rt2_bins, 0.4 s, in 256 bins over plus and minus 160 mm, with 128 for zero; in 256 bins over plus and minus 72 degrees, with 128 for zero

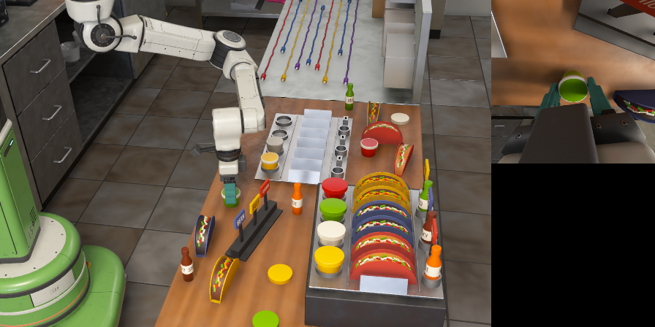R 665 -231 858, 0 0 -100, 0 -100 0, 51. Base. Camera 725 -1620 1917, -1 82 -57, 100 -2 -4

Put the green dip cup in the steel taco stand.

0 141 155 161 128 128 128 117 128 128 128
